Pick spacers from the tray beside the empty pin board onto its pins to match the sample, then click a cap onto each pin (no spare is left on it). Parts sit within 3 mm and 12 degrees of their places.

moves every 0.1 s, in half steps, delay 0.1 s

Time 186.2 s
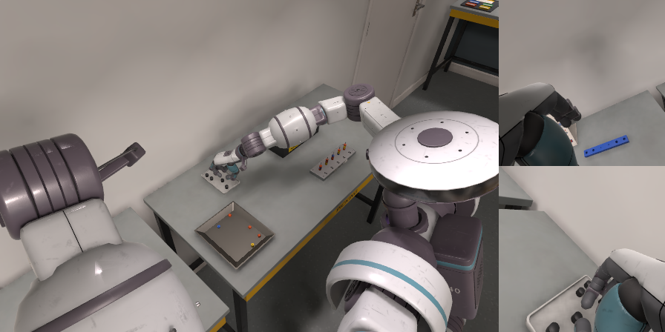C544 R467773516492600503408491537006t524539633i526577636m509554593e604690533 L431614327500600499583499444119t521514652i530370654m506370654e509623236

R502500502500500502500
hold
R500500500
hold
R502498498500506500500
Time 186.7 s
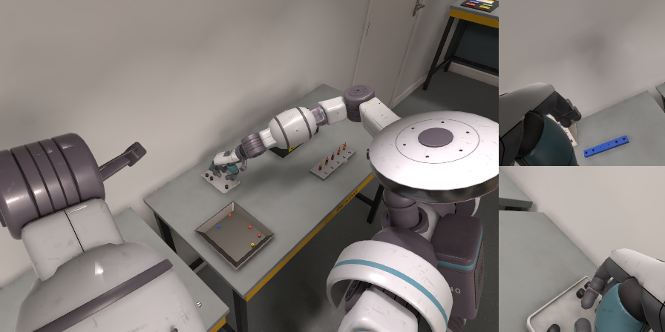C544 R467773516491600503408490537006t524539633i526577636m509554593e605690533 L432614327500600500583499444119t521514652i530370654m506370654e509623236

R505494493500516498500
R507492489498526496500
R507494487497532494500
R508500485497534494500
R510504483497534494500e473504495
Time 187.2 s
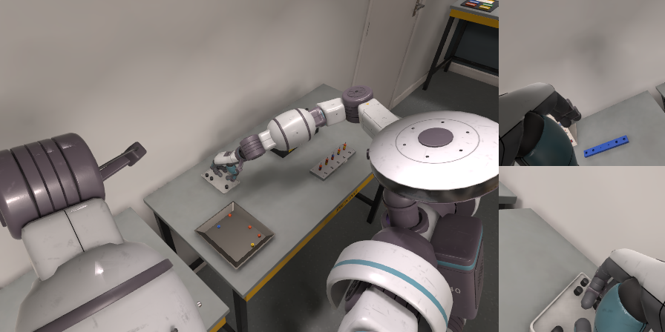C544 R468771514493600503415493553006t524539633i526577636m509554593e603692532 L432614327500600500583499444119t521514652i530370654m506370654e509623236

R510504485498534496500e471502493
R509502487498534496500
R508504485497532494500
R508508485497530494500
R505506489500522496500
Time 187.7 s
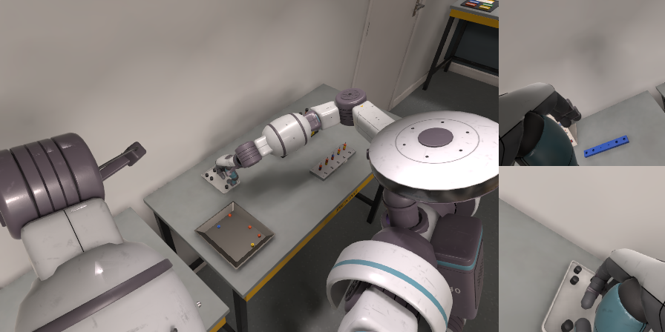C544 R471772510497600501435498576006t524539633i526577636m509554593e596694531 L432614327500600500583499444119t521514652i530370654m506370654e509623236

R503504494
hold
hold
hold
R496512498
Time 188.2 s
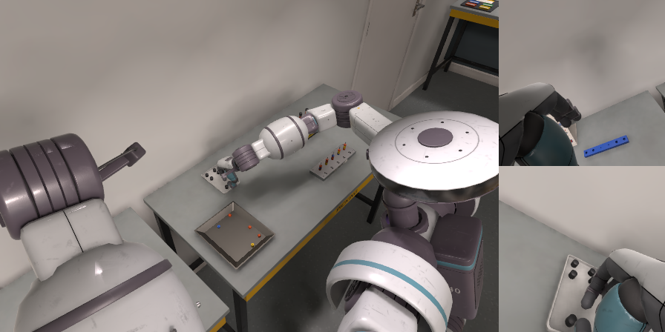C544 R472773508499600501443499582006t524539633i526577636m509554593e593695530 L432614327500600500583499444119t521514652i530370654m506370654e509623236

R493524495
R495528495
R498520498e494504499
R498510500
hold
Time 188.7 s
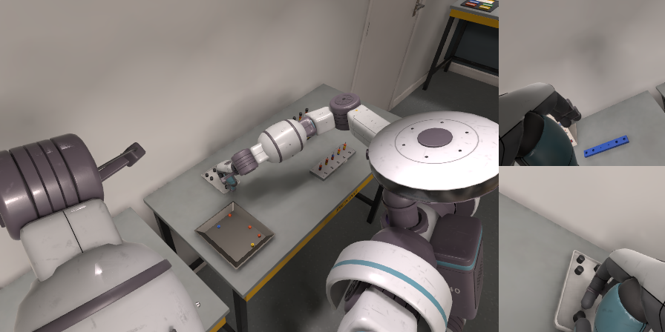C544 R471778507500600501443499582006t524539633i526577636m509554593e592697529 L431614327500600500583499444119t521514652i530370654m506370654e508624236

hold
hold
Rt500501500i501498500
Rt500505500i501494500
hold
Ri500494500
